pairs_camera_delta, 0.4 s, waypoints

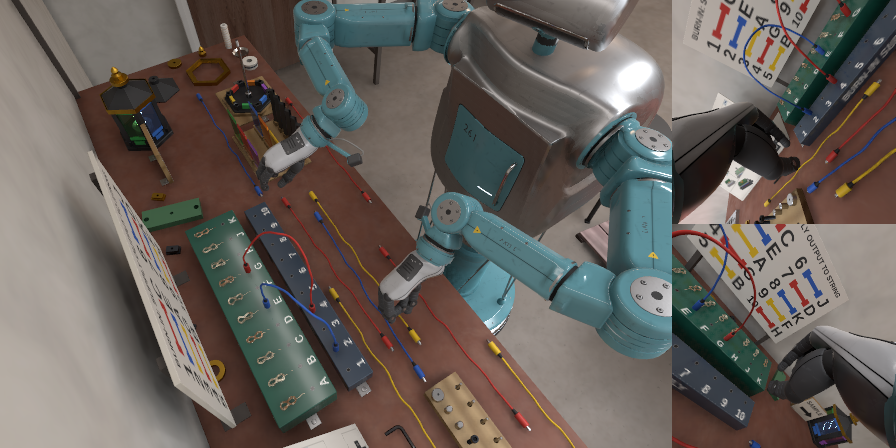R -130 -83 894, -34 49 80, -84 23 -50, 9, tips 15 29 124, 15 64 126, 7 43 74. L 118 166 796, 8 77 63, 85 -38 36, 10, tips 15 -29 124, 15 -65 125, 7 -43 74. Base. Camera 890, -2 -56 -83

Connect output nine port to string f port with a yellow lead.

R: position x=+41 y=-11 z=+96 rotation rx=+24.9 ry=+0.6 rz=+3.8 grip=+1 thumb thumb_x=+0 thumb_y=+0 thumb_z=+0 index index_x=+0 index_y=+0 index_z=-1 middle middle_x=+0 middle_y=+0 middle_z=+0 | L: position x=+19 y=+19 z=+33 rotation rx=-15.5 ry=+11.1 rz=-7.1 grip=+1 thumb thumb_x=+0 thumb_y=-1 thumb_z=+0 index index_x=+0 index_y=+0 index_z=+0 middle middle_x=+0 middle_y=+0 middle_z=-1 | base forward=+0 left=+0 turn_left=+0.0
